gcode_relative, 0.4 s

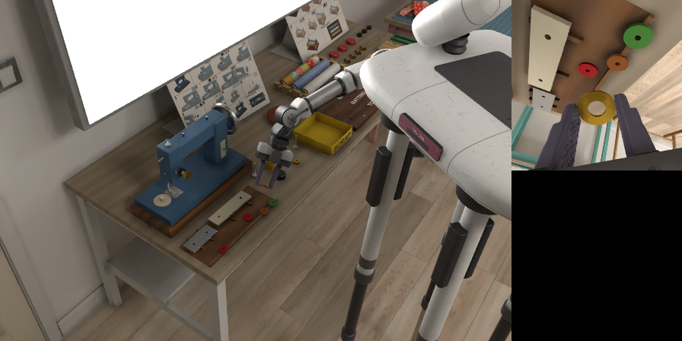R 490 314 105, -33 49 -81, -44 -84 -32, 35. Base. Camera -644 831 1266, 69 -29 -66, -39 -92 0

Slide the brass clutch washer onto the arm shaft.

G91 G1 X76.4 Y-41.8 Z31.8 A10.8 B12.3 C-1.0 S30.0
